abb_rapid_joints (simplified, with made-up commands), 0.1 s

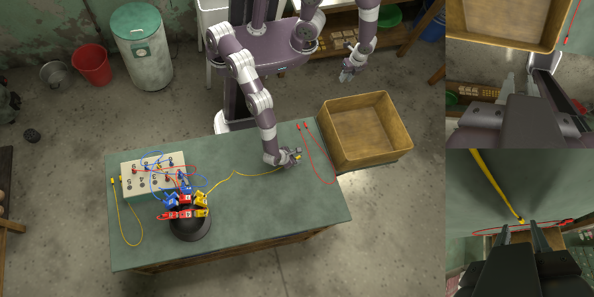R joints -17 87 11 54 68 49 38, 473 103 34, -15 68 -71, -98 -22 0, 44. L joints 52 -9 54 114 2 22 -54, 210 374 250, 0 -2 -100, -1 -100 2, 26. Torso joints 845. Base. Camera 974 -369 1446, -40 9 -91, 20 98 1
T_ROB_R: MoveAbsJ [-17.2,87.1,11.4,53.9,68.3,48.8,37.8], v10, fine, tool0;
T_ROB_R: g_MoveTo 44.2;
T_ROB_L: MoveAbsJ [51.7,-9.5,53.9,114.3,1.6,22.3,-53.6], v10, fine, tool0;
T_ROB_L: g_MoveTo 26.3;
Set_torso [844.9];
Set_base [0.0,0.0,0.0];

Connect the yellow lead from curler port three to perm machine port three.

T_ROB_R: MoveAbsJ [-17.9,86.5,12.2,54.7,70.2,47.8,37.2], v40, fine, tool0;
T_ROB_R: g_MoveTo 29.1;
Set_base [0.0,0.1,0.0];
